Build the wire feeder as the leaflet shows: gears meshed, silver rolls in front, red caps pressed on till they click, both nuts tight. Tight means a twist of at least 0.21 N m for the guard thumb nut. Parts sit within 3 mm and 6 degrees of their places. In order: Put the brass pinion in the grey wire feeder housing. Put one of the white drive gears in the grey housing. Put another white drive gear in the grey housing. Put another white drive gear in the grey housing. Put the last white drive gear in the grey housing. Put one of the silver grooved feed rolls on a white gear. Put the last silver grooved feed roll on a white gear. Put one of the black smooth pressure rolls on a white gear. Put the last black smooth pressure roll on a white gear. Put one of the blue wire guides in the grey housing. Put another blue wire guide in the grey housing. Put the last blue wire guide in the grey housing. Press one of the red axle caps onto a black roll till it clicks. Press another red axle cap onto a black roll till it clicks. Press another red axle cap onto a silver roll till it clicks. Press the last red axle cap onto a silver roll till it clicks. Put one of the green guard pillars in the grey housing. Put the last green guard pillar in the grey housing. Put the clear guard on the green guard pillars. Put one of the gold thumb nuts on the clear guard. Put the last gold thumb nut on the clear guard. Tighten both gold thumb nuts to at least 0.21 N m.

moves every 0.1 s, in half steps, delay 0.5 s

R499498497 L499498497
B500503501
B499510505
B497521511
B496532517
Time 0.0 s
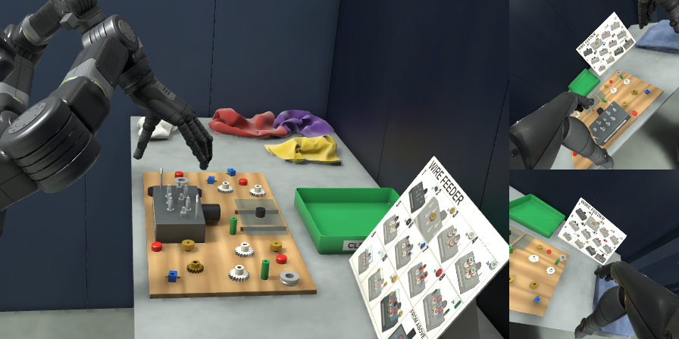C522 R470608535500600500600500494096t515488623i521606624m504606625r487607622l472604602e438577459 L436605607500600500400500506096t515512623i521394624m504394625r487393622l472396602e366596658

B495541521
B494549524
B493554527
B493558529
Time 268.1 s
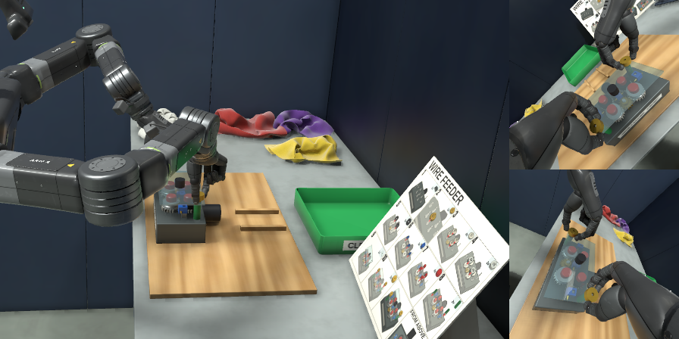C522 R479657603500600500518500598023t515527625i524565626m506564626r490540566l479539559e448613507 L456657640500600500400500507024t515475624i524437626m507437625r490459566l478461560e400602715

Rt507521493i498490496m499491496l500500498 Li497517494m500511495r500500497l501499497
Rt509523492i498489496m499489495r500500497l500500498 Li497518494r500500497
Rt509525491r500500497l500500498 Ll500500498
Rt510524492l500501498 Lm500510496r500500497l500500498
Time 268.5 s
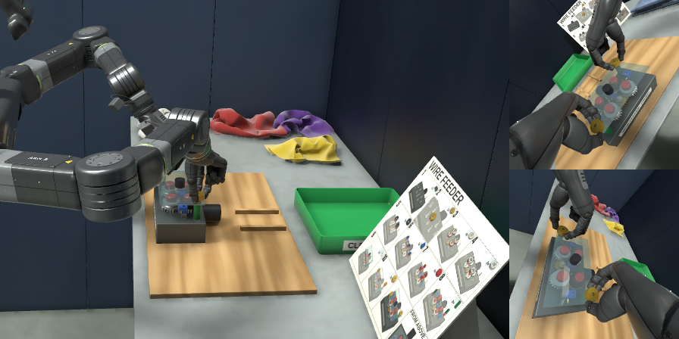C522 R479657603500600500543500590019t512529624i524563626m506564625r490540563l479539556e447610505 L456657640500600500405500532021t516474624i524437626m506438625r490459565l478461559e396606719

R500496498500514498500r500501497l500501498 L497496497500508500500
R500496498500536498500 L497496497500522500500r500499497l500499498e493500505
R500496500500540500500 L497498497500532500500
R500496500500524500500t511524491i496489496r499501499l500501499e500482508 L497498497500536500500
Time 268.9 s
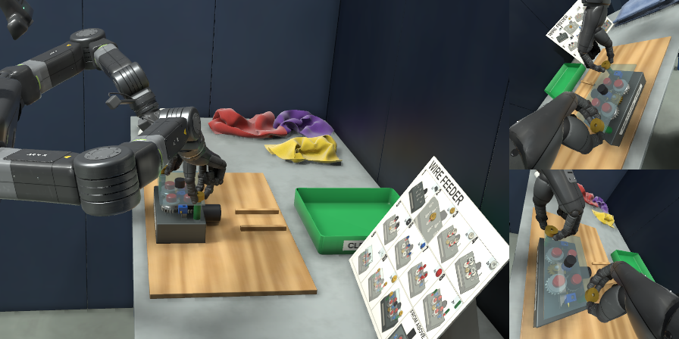C522 R479657603500600500551500586019t511530624i525562625m506564625r490540560l479539554e447609505 L456657640500600500408500540019t516473624i524438626m506439625r490459561l479460555e395606719

L497496497500528500500t500477493r500499498l500499498
R496496499500502500500t513524491i497487496m500493497r500501499
hold
hold
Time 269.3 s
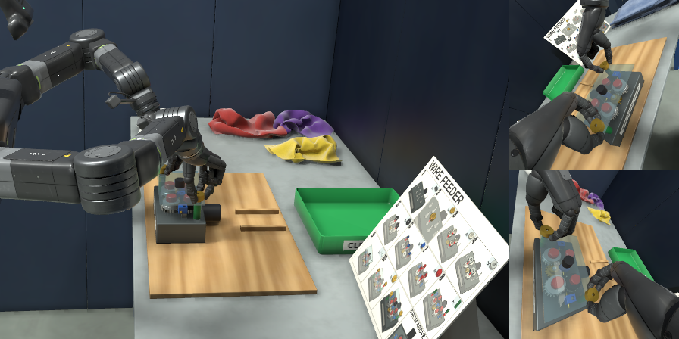C522 R479657603500600500563500578018t510530624i526562625m506564625r490541557l479540552e447607506 L456657640500600500413500549019t516473624i524438626m506440625r490459558l479460553e394606720

hold
R495496503500516500500 L494498499500524500500
R495496503500528500500 L496498499500544500500
R495496503500524500500t513524492i496485495m500493498r499501499 L496498499500536500500
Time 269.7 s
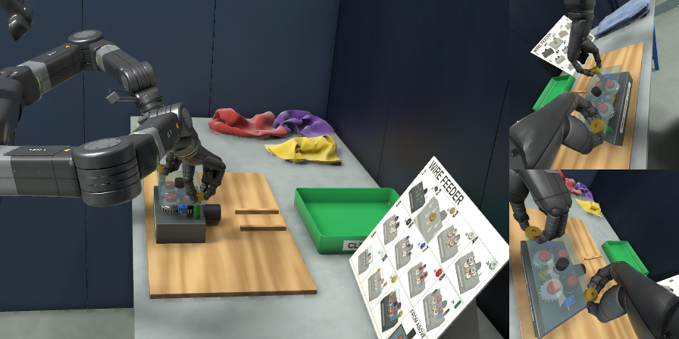C522 R479657602500600500568500574017t511530624i525564625m506561624r490542556l478541551e446605506 L456657640500600500421500561019t516473624i524438626m506440625r490458556l478458551e393608721

L494496499500516500500t499476492m500507496r499499500
hold
Rt515524491
L496498499500502500500
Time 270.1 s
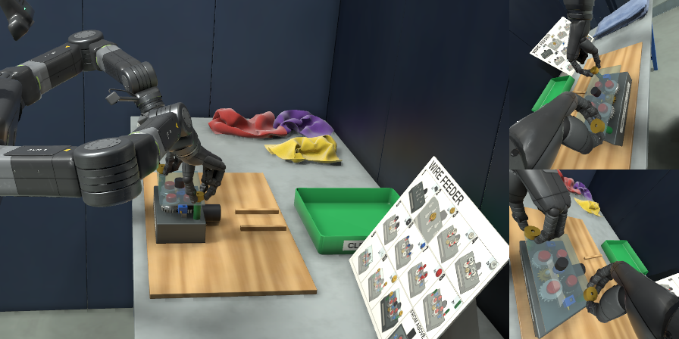C522 R479657602500600500572500569017t512530624i525564626m506561624r490542556l478541551e447604507 L456657640500600500427500569019t515473624i524438626m506440625r490458556l478458551e393609721

hold
hold
Rt516525491
R498498500500500500500
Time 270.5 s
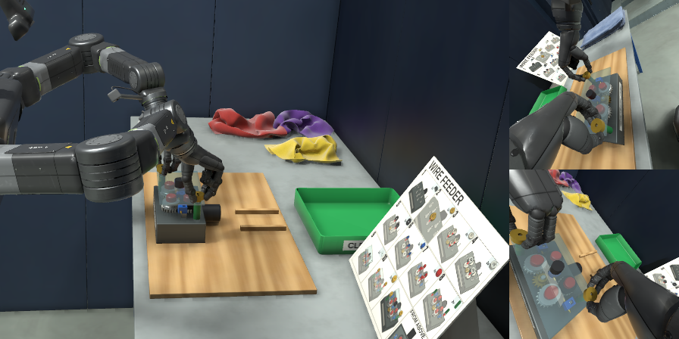C522 R480657602500600500577499564017t511530624i524564626m506561624r490543556l478541551e447604508 L456657640500600500435500576019t514473624i524438626m506440625r490457556l478458551e393610721

hold
hold
Ri497483494m500495498
R498498500500500500500
hold
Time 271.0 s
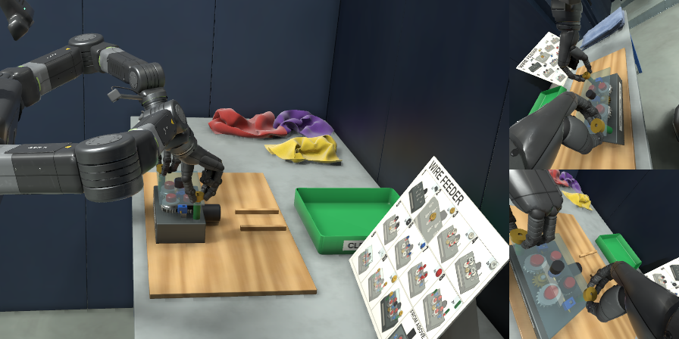C522 R480657602501600500577499564017t512530624i524564626m506561624r490543556l478541551e447604508 L456657640500600500436500576019t514473624i524438626m506440624r490457556l478458551e393610721

hold
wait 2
R495498503t507513496i497491497m500498499 L496496499500514500500
R495498505t501500500i500499500m500499500 L496498499500528500500
Rt500499500i500501500m500501500 L496498499500536500500
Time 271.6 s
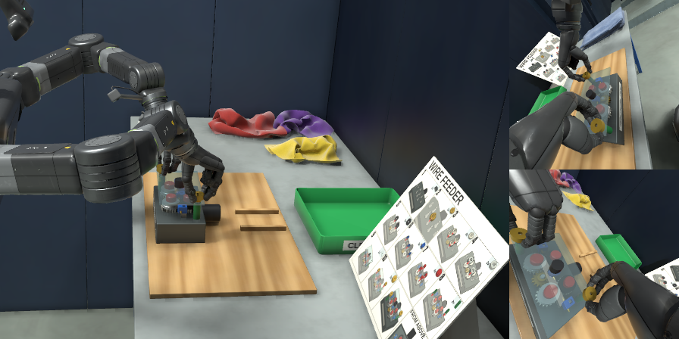C522 R480657602501600500576499564017t514530624i525564626m506560624r490543556l478541551e447604508 L456657640500600500436500576019t514473624i524438626m506440624r490457556l478458551e393610721

Rt501499500i500502500m500502500 L494498499500534500500t501477492m499507497
Rt502499500i500503500m500503500 L494498499500522500500
Rt502498500i500503500m500503500
Rt503494500i500506500m500508501r500499504l500500502 L496498499502504500500
Rt503494500i499504500l500499503
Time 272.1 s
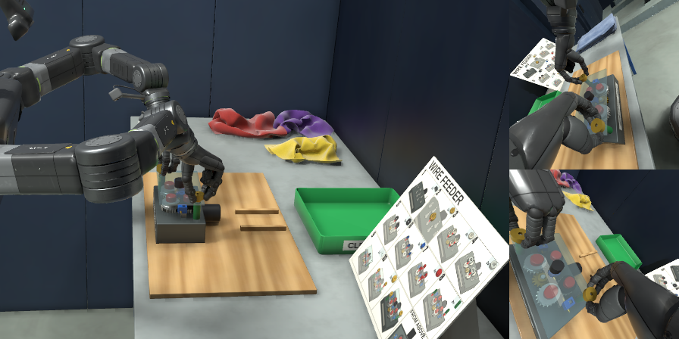C522 R480657602501600500577499564020t512528624i525565626m506561624r490543556l478541551e447604508 L456657640500600500447501585019t515473624i524438626m506441624r490457556l478458551e394612721

Rt502496500r500498507l501498506
Rt501500500m500502500 Lt499477492i497519493m501506498
Ri499500500m500501500r500500504l500500503
R496498499t500506500i499493500m500495500r500500504l500500503
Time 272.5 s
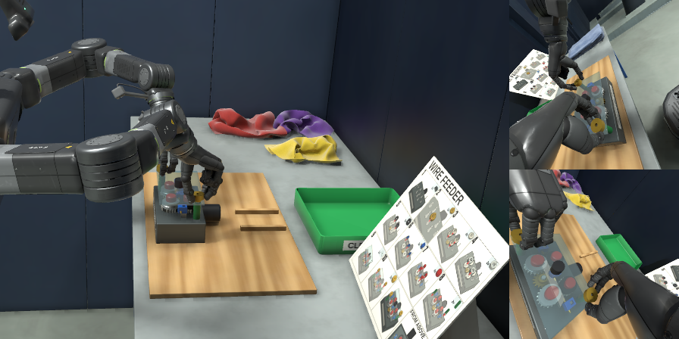C522 R479657603501600500577499564027t513525624i525569626m506565624r490543556l478541551e447604508 L456657640501600500456501590019t516473624i524437627m505441624r490457556l478458551e395613720

Rm500495500
Rt500505500i500493499
R496498499t500504500i500493499m500495500
Rt500499500i500498500 L496498499500510500500t498477492
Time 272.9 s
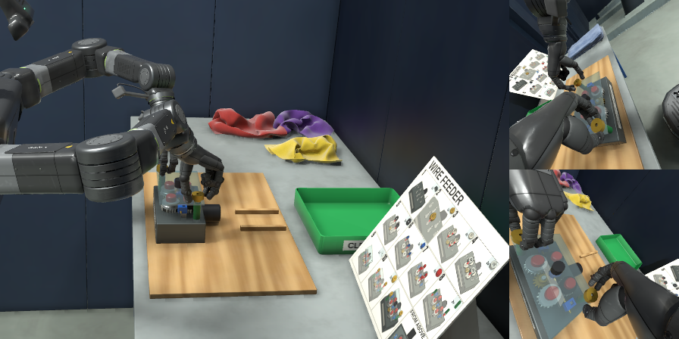C522 R479657603501600500577499564034t515522624i524571626m506571625r490541563l478539557e447604508 L456657640500600500456500590019t516473624i524437626m506440625r490457556l478458551e396613720

Rt500499500i500499500m500495500 L494498499500524500500
Rt500506499i499496499m500499499 L494498499500528500500
Rt501516496i499492497m500494497r500500497l501500498
Rt502524492i498488496m500491495
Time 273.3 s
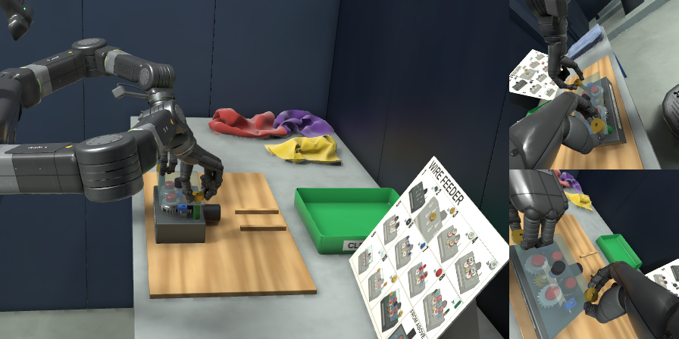C522 R479657603501600500577499564023t515527625i524565626m506565625r490541566l478539559e447604508 L456657640500600500456500590019t516473624i524437626m506440625r490457556l478458551e396613720

Rt502517495i499491497m500492497r500500497l501501497
Rr500500497
Rl501500498 Lt497477492i497518493
Rr500500497l500500498
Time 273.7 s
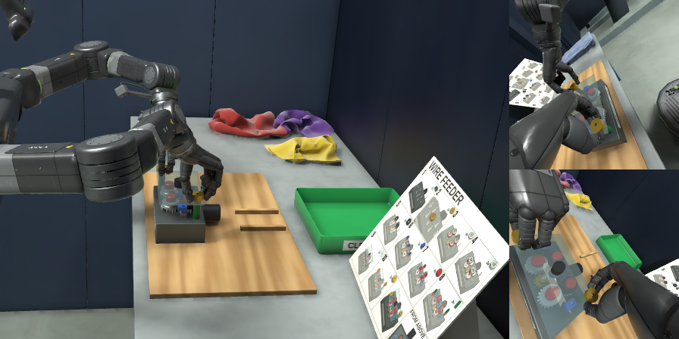C522 R479657603501600500577499564021t515528624i524564626m506563625r490541566l478539559e447604508 L456657640501600499469501595019t516473624i524437626m506440625r490457556l478458551e397614720

R498496500
R498496502r500501497l500500498
hold
Ri498491497m499493497r500501497l500501498
Lt496477492
hold
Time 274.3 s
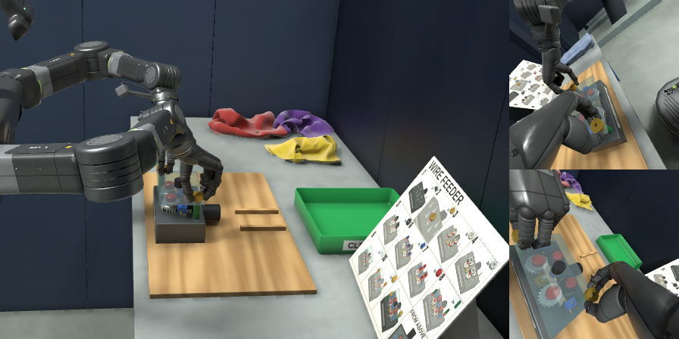C522 R479657603500600500577499564020t515529624i525564625m506563625r490541560l479540554e447604508 L456657640501600499469501595019t516473624i524438626m506440625r490457556l478458551e397614720

Rr500501498l500501499
R498496500 L498498500502510500500t498473490i497519492m500509496
L498498500502528500500t498472490i497520492
L498498500500534500500m500510496e521504486
L498498500500524500500i495519493
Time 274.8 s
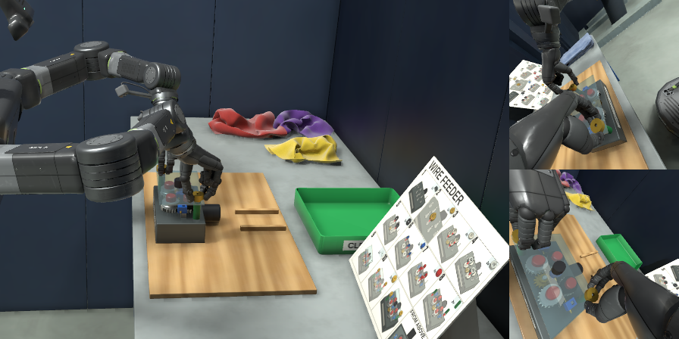C522 R479657603501600500577499564020t515528624i524563625m506563625r490542557l478541552e447604508 L455657639500600499469501595019t515473624i524438626m506440625r490457556l478458551e397614720

Lt499472490
hold
hold
hold
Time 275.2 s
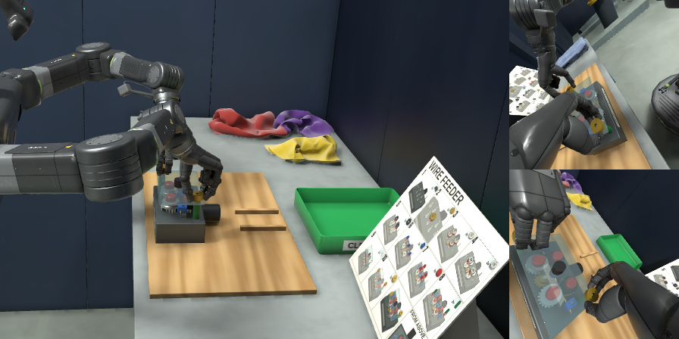C522 R479657603500600500577499564020t515528624i524563625m505563625r490542556l478542551e447604508 L455657639500600500482500598018t514473624i526439626m506440625r490457556l478458551e399615718

hold
L498498500500516500500
L498498500500528500500
L498498500500524500500
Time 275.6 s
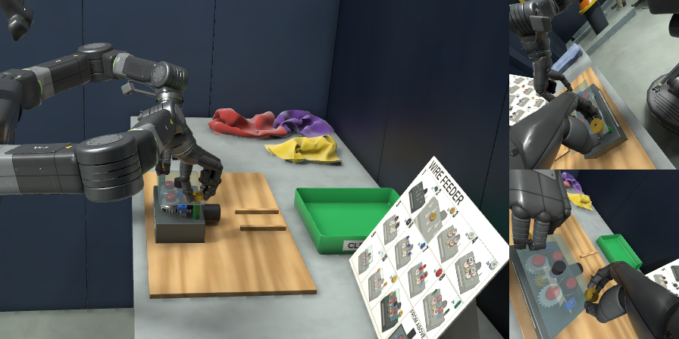C522 R479657603501600500577499564020t515528624i524563625m505563625r490542556l478542551e447604508 L455657639500600500486500599018t514473624i525438626m506440625r490457556l478458551e400615718

hold
hold
hold
hold
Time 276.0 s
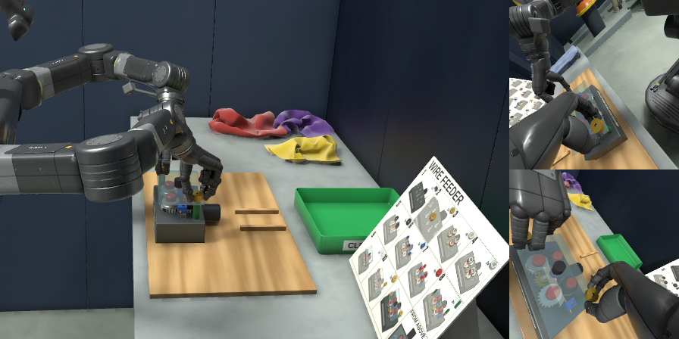C522 R479657603501600500577499564020t515528624i524563625m505563625r490542556l478542551e447604508 L455657640500600500495500600019t515473624i524438626m506440625r490457556l478458551e402616717

L498498500500508500500
Rt500516495m501494498r500501500 L498498500500512500500
L498498500502510500500
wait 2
L498498500500502500500t496472489i496520492m499508496
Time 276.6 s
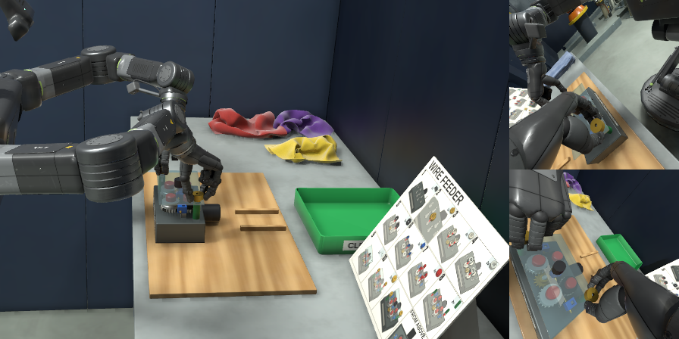C522 R479657603501600500577499564020t515528624i524563625m505563625r490542556l478542551e447604508 L455657639500600500500500600019t516473624i524438626m506440625r490457556l478458551e403616716

hold
L498498500500506500500
Rt501519494i498490497m499493497 L498498500500514500500
Rt501521493i498488496m499491496 L498498500500516500500
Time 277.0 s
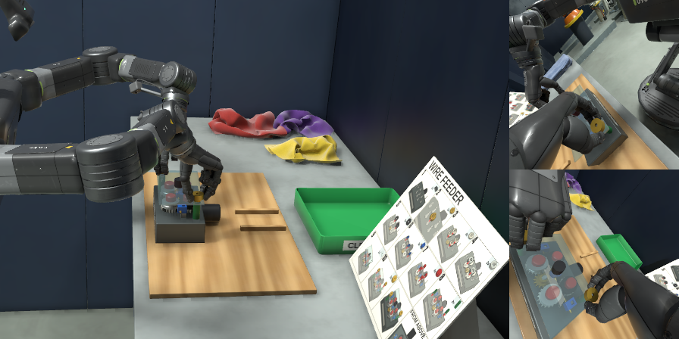C522 R479657603501600500577499564020t515528624i524563625m507563625r490543556l478542551e447604508 L455657639500600500504500600019t516473624i524438626m506441625r490457556l478458551e404616715

Rt502524492i498487496m499490496
hold
Lt503475491i498522491
hold
Rt501518494i498491497m500493497 Lt503481494i498517494m500505498
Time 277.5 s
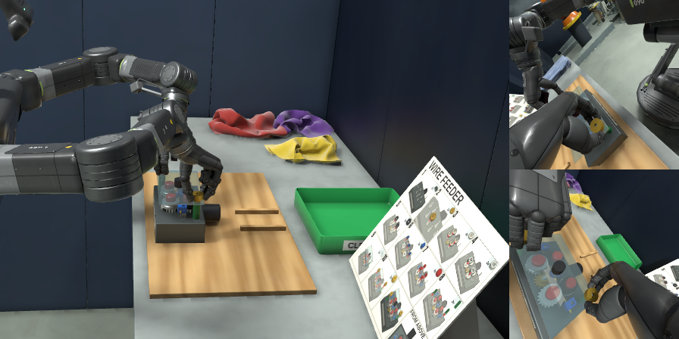C522 R479657603501600500577499564020t515528624i524563625m506563625r490543556l478542551e447604509 L455657640500600500510500600018t516473624i523437626m505441625r490457556l478458551e405617715

Rt500506498i499497499m500498499 Lt500493498i497505498m500502499
Rt500499500i500501500m500501500 Lt499500500i498499500m500499500
R498496500500498500500t500499500i500501500m500501500 L496498501500500498500t499501500i498498500m500498500
Rt500499500i500502500m500502500 Lt500502500i499498500m500498500
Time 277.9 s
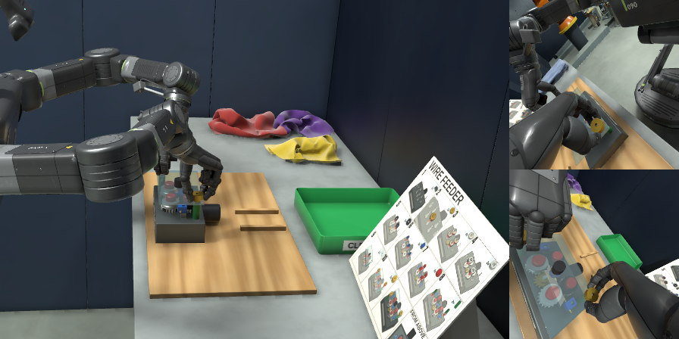C522 R479657603501600500577499564019t515529624i524563625m506562625r490543556l478542551e447604508 L456657639500600500512500599016t510471623i525438626m505442624r490457556l478458551e405617714

Rt500498500i500502500m500502500 L498498500500498500500t500502500i499498500m500498500
Rt500495500i500506500m500506500r500499501l500499501 L498498500t501505500i499494500m500493500r500501501l500501501
Rm500506500r500500503l500500503 Lt503506500i499492499m501489500r500501502
Rt500498500r500498506l500499504 Lt504503501i500494499r500502506l500501504
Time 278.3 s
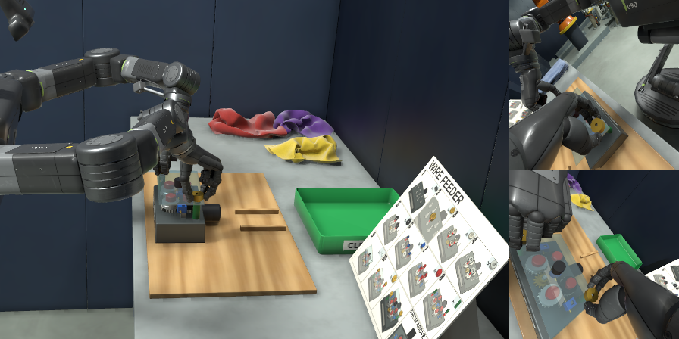C522 R479657603501600500577499564023t515526624i524565626m506564625r490543556l478542551e447604508 L456657639500600500512500599020t510473624i524436626m505440625r490457556l478458551e405617714

Rr500499503l501497504 Li501498499m501496500r500501504l501501503
Rr500497504l501498504 Lt502499501l501501506
Rr500498504l501499504 Lt502499500r500502503
Lr500502503l500501504
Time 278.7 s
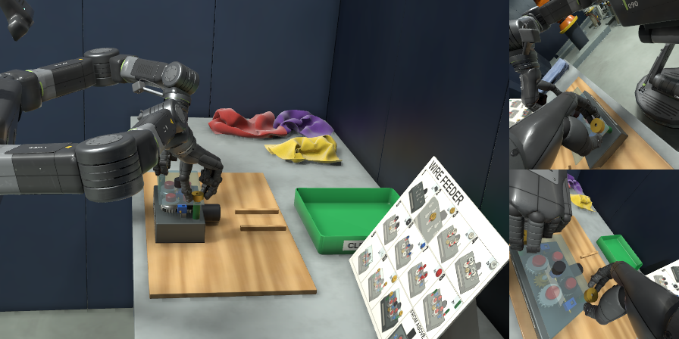C522 R479657603501600500576499565032t515522624i524570626m506569625r490543557l478541552e447604508 L455657640500600500511500599031t511477623i523430626m505433625r490458557l478459551e405617715

Lt501500500r500501503l500500502
Rr500501501l500500501 L498496500
Rr500501501 Lr500499501l501500501
Lr500499501
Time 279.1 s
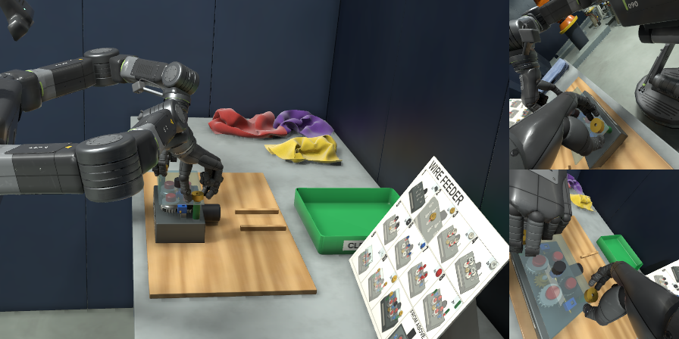C522 R479657603500600500576500565034t515522624i524571626m506571625r490540563l479539558e447604508 L455657640500600500511500599034t514478624i524428625m506429625r490460562l479461557e405617715

Rr500500501 Lr500499501
hold
Lr500500501
R498486498t500498500i499502500m500502500 L498492500t500502500i500499500m500498500
R498466498 L498480500
R496444491 L498466500500496500500i500499500e498478498
R490428479500502500500 L498456500500492500500
R483424455500504500500 L497448505500482500500
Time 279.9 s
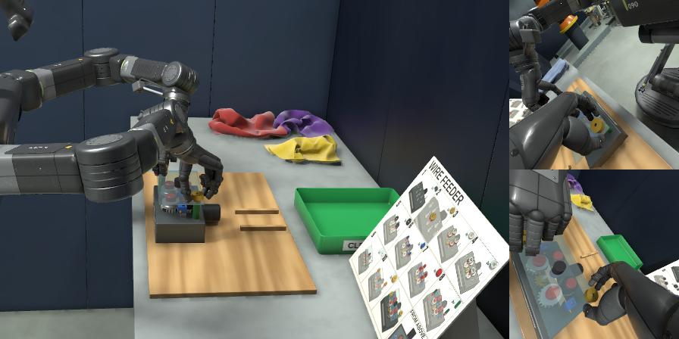C522 R479657603500600500576500565034t515522624i524571626m506571625r490540566l478539560e447604508 L455657640500600500511500599034t515478624i524428625m506429625r490460565l479461560e405617715

R472430431500506500500 L494444517500472500500
R466442409500506500500e447486423 L496446530502464500500
R462458398500506502500e440498418 L494454540500462500500
R464472400500506502500e439508422 L493460550500462500500
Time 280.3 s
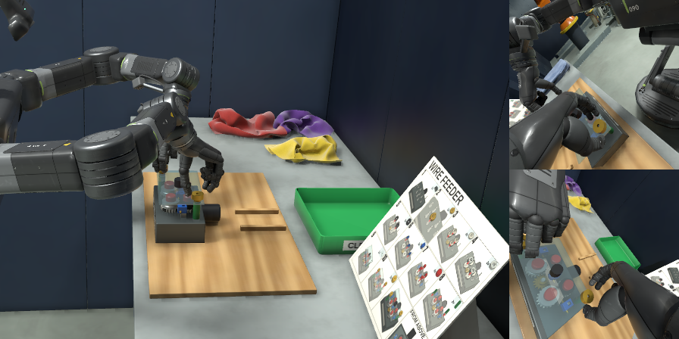C522 R479649602500600500576500564037t515521624i523573626m506573625r490540566l478539560e445600507 L455653640500600500509500600037t515480624i524427625m506427625r490460566l479461560e404613715

R469486414500506502500 L492466556500462500500
R475500433500506500500 L492472558500462500500
R481512453498506500500 L493478560500462500500
R489514473498504502500 L493482560502462500500e450498522
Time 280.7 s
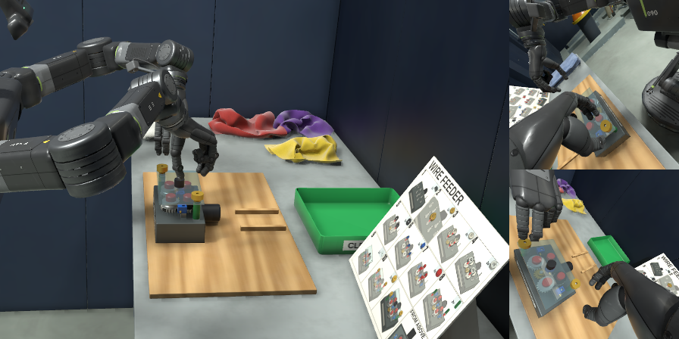C522 R474636587501600500579499561037t515521624i523573626m506573625r490540566l478539560e435597492 L455642644500600500489500599038t515480624i524427625m506427625r490460566l479461560e397610719

L493488562502462500500e447500519
L491492560500462500500e447502519
R498498500 L492500549500462500500
L494504538500462498500
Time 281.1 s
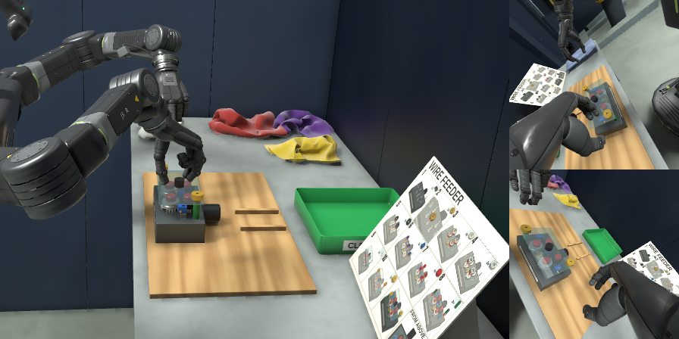C522 R468635571501600501582499558037t515521624i523573626m506573625r490540566l478539560e426601481 L453636656500600499463501593038t515480624i524427625m506427625r490460566l479461560e386609724

L497510524500462500500
L497508512500470500500
hold
L498500500
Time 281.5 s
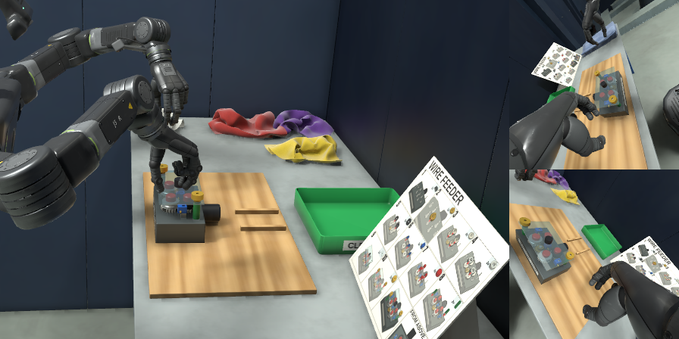C522 R467636568500600500582500557037t515521624i523573626m506573625r490540566l478539560e425602480 L452634668500600500439500579038t515480624i524427625m506427625r490460566l479461560e376609728

hold
hold
hold
hold
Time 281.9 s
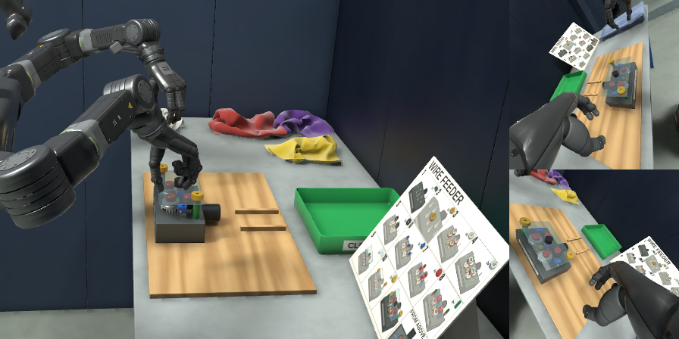C522 R467636568500600500582500557037t515521624i523573626m506573625r490540566l478539560e425602480 L451636672500600499422500563038t515480624i524427625m506427625r490460566l479461560e372611729

hold
hold
hold
hold
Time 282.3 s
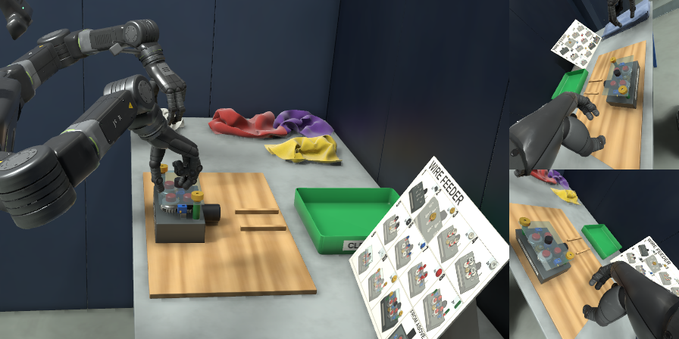C522 R468636568500600500582500557037t515521624i523573626m506573625r490540566l478539560e425602480 L452636672500600500422500563038t515480624i524427625m506427625r490460566l479461560e372611729

hold
hold
hold
hold
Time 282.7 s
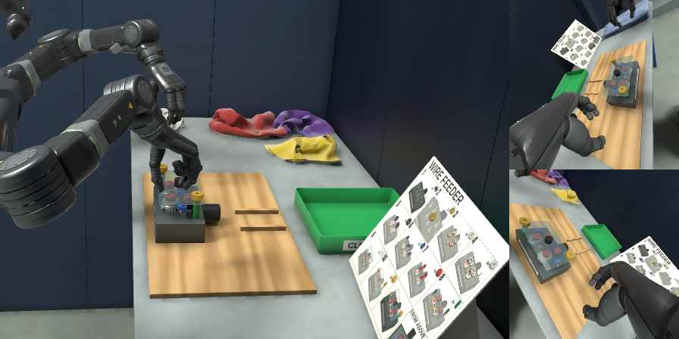C522 R467636568500600500582500557037t515521624i523573626m506573625r490540566l478539560e425602480 L452636672500600500423500563038t515480624i524427625m506427625r490460566l479461560e372611729

done
